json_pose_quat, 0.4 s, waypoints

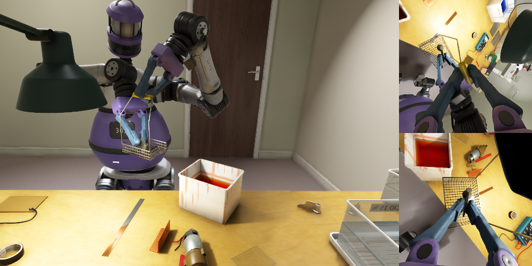R 618 178 170, 50 32 -80, 65 -76 10, 2. L 628 196 295, 32 -54 -78, 71 -40 57, 10. Camera 1204 307 386, -95 5 -31, 4 100 4
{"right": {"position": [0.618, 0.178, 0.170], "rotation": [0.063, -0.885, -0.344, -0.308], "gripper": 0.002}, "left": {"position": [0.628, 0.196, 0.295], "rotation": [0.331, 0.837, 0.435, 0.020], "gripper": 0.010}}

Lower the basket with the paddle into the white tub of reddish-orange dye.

{"right": {"position": [0.619, 0.179, 0.170], "rotation": [0.064, -0.884, -0.344, -0.309], "gripper": 0.013}, "left": {"gripper": 0.000}}
